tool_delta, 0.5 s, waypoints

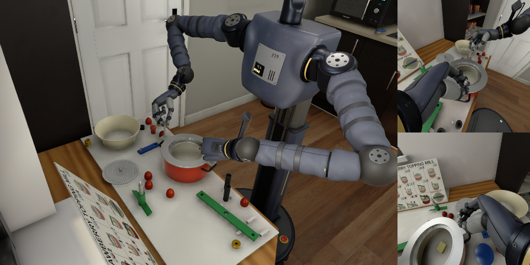R -92 655 947, 15 69 -71, -97 -2 -23, 1, tips 15 37 124, 24 54 125, 6 52 126, -10 43 56, -22 42 51. L 92 655 808, 9 73 68, 99 2 -16, 0, tips 14 -39 124, 24 -52 124, 5 -56 125, -10 -43 56, -22 -42 51. Camera 827, 4 59 81, 100 -6 0

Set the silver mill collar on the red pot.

R500500501500500500505t500497500i500503500m500503500r500500500l500500500 L500500502500500500505t500503500i501497500m500497500r500500500l501501500
